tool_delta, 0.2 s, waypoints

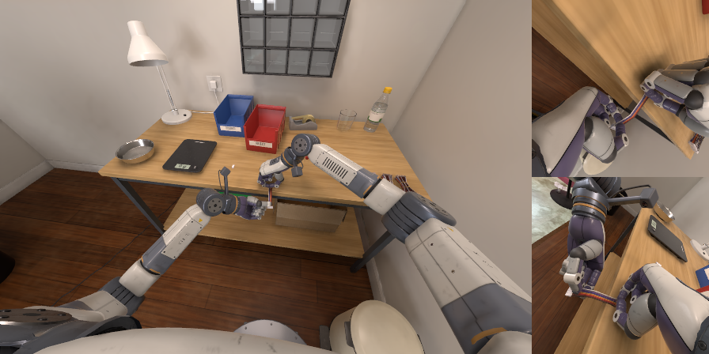R 13 512 448, -3 100 -4, -98 -2 17, 0, tips 17 41 105, 20 50 106, 6 45 63, -10 43 56, -22 42 51. L 24 526 375, 99 10 -2, 8 -87 -49, 0, tips 18 -40 106, 19 -52 108, 7 -45 63, -10 -43 56, -22 -42 51. Head 8 46. Camera 1248, 0 71 70, 100 0 0

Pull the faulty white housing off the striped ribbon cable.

R499498517501501500501t504521485i505480485m500499501r500500500l500500500 L501490501499503518500t501491495i502509494m500500500r500501500l500500500
